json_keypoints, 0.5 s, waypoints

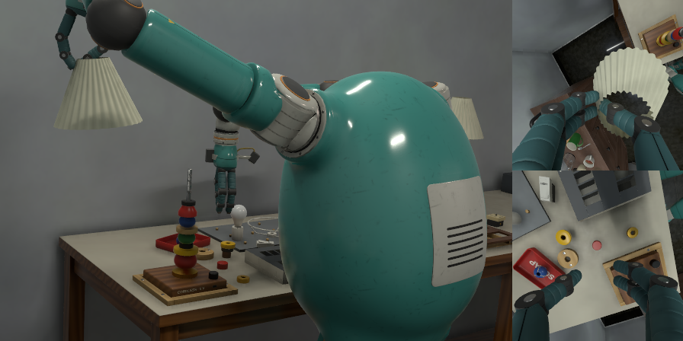R 427 -1 164, 0 1 -100, -87 50 0, 42, tips 0 -30 145, 12 29 147, -12 29 147. L 390 424 502, 13 17 -98, -61 -76 -22, 0, tips 0 9 145, 12 -6 146, -12 -6 146. Base. Camera -885 1181 601, 70 -69 -19, -69 -72 7
{"right": {"points": [427.0, -2.2, 283.6, 454.1, -16.9, 163.5, 400.4, 14.1, 163.6], "thumb": [0.0, -30.2, 145.5], "index": [11.5, 29.0, 147.0], "middle": [-11.5, 28.9, 146.6]}, "left": {"points": [374.7, 403.0, 619.2, 384.2, 416.0, 499.8, 396.4, 431.2, 504.1], "thumb": [0.0, 8.8, 144.9], "index": [11.5, -5.6, 146.4], "middle": [-11.5, -6.1, 146.4]}, "base": [0.0, 0.0, 0.000]}

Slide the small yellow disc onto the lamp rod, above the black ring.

{"right": {"points": [473.9, -76.6, 200.2, 492.6, -101.7, 80.2, 456.9, -50.6, 80.2], "thumb": [0.0, -30.3, 145.4], "index": [11.5, 29.1, 146.9], "middle": [-11.5, 29.5, 146.5]}, "left": {"points": [374.9, 403.2, 619.4, 384.4, 416.1, 500.1, 396.6, 431.4, 504.4], "thumb": [0.0, 1.9, 141.6], "index": [11.5, 1.0, 143.5], "middle": [-11.5, -1.6, 144.3]}, "base": [-0.1, 0.0, 0.000]}
